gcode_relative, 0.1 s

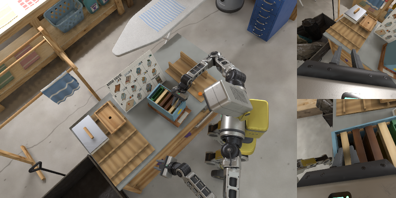R 408 -104 956, 32 58 -74, 87 -48 0, 21. L 435 330 1085, 76 -13 -64, -17 -99 0, 30. Base. Camera 213 533 2486, 23 -39 -89, -97 -19 -16

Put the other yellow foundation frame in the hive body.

T1 G91 G1 X0.0 Y0.0 Z0.0 A0.0 B0.0 C0.0 S35.7
